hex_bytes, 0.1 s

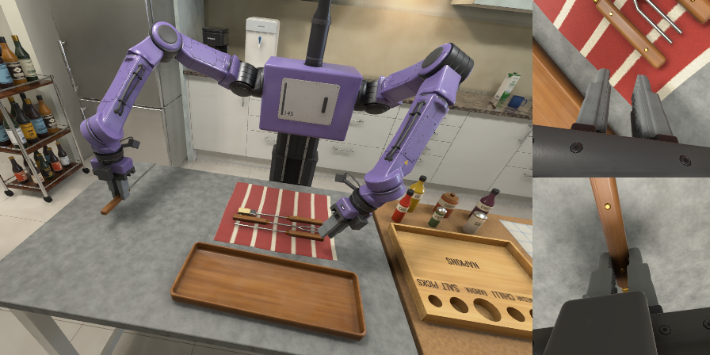R -393 519 610, 0 100 0, -99 0 16, 17. L 221 512 504, -44 89 6, 83 39 39, 25. Base. Camera 584, 5 56 82, 100 -10 0

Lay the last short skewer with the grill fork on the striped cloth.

7AB6C37F5805800932FFF7AC80F7D684887C58EBC9800800800
